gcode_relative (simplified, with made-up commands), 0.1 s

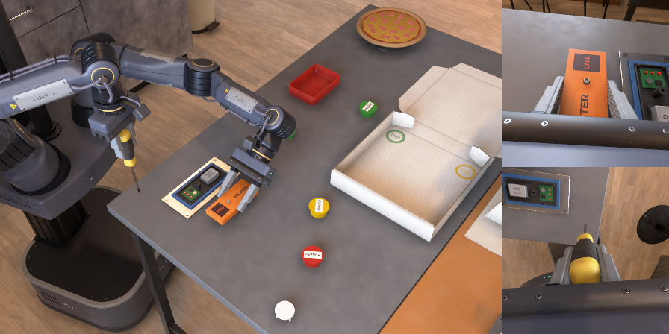R 421 -173 237, 0 0 -100, -12 -99 0, 29. L 622 -80 35, -26 -78 -58, -95 31 0, 56. Camera 1039 -834 1085, -29 61 -74, 92 39 -4

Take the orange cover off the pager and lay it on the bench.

T1 G91 G1 X0.0 Y0.0 Z0.0 A0.0 B0.0 C0.0 S0.0
T2 G91 G1 X0.0 Y0.0 Z-3.0 A0.0 B0.0 C0.0 S45.6
